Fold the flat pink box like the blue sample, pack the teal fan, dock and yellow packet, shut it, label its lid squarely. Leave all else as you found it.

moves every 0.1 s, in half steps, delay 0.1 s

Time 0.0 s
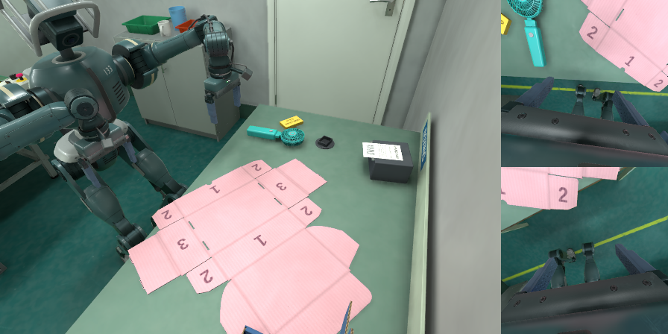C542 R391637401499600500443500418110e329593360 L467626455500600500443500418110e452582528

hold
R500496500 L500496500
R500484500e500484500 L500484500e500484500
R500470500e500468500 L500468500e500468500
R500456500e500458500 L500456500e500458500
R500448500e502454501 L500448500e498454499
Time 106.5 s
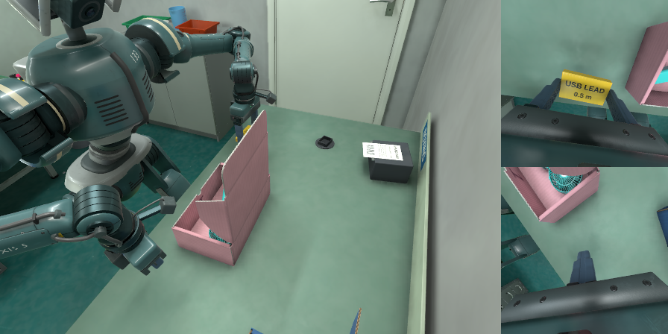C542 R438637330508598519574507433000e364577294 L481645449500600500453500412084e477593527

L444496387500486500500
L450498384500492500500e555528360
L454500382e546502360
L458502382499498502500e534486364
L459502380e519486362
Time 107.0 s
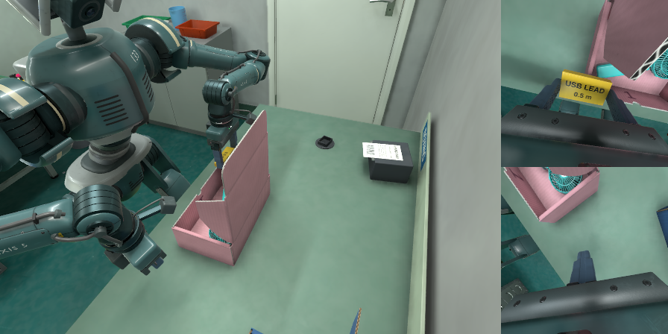C542 R438637330508598519574506433000e364577294 L467644419500600501461501408084e492602491

L460502379
L460500379498500499500
L460502383
L465512395
L473526416
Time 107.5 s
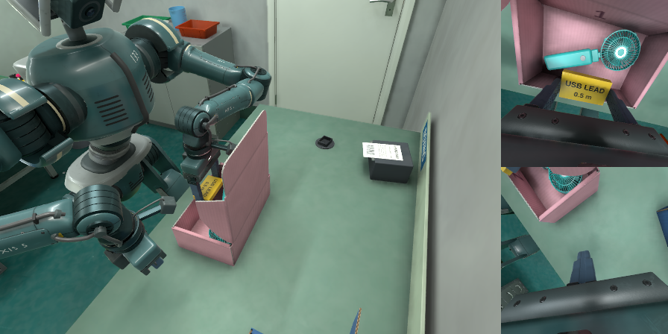C542 R438637330508598519574507433000e364577294 L455645387500600501462501408084e491601455

L483546446
L491564472
L497576489
L501576498e490528508
L502564501
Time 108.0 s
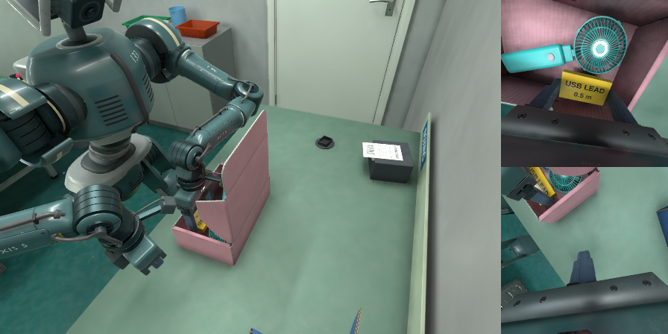C542 R438637330508598519574507433000e364577294 L452660376500600501462500408084e485607444

L502548501
L499534502
L500518500
hold
L500504500
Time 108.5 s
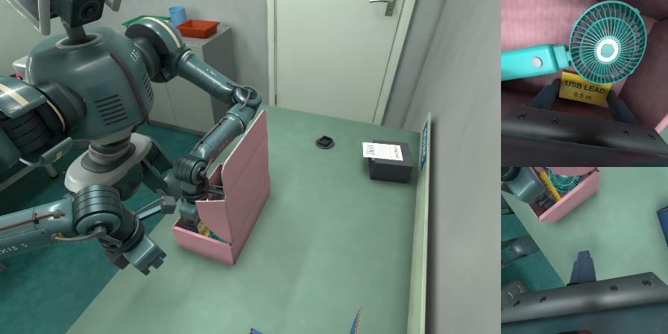C542 R438637330508598519574507433000e364577294 L452670377500600500462500408084e483612445

hold
hold
L500500500
hold
hold
hold
L500500500500500500509
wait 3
